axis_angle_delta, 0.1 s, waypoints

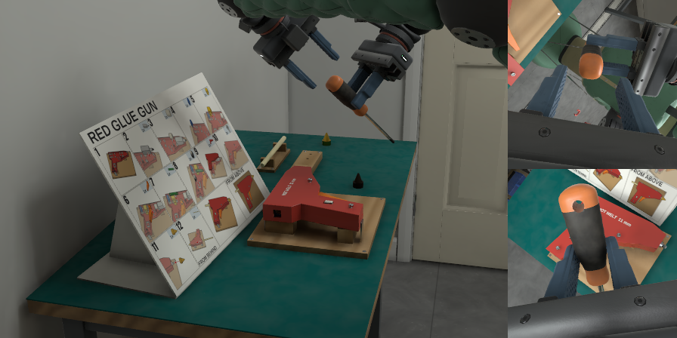R 603 33 237, 55 45 -70, 60 -80 -5, 30. L 660 70 305, -60 -37 -71, -60 -38 71, 55. Base. Camera 574 1326 594, 16 -92 -36, -99 -16 -3

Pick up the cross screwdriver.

right position: 0.0 0.0 0.0; rotation: -0.22 0.53 -0.82 0.6; gripper: 2.0
left position: 0.0 0.0 0.0; rotation: 0.02 -0.69 -0.72 0.7
base: 0.0 0.0 0.0
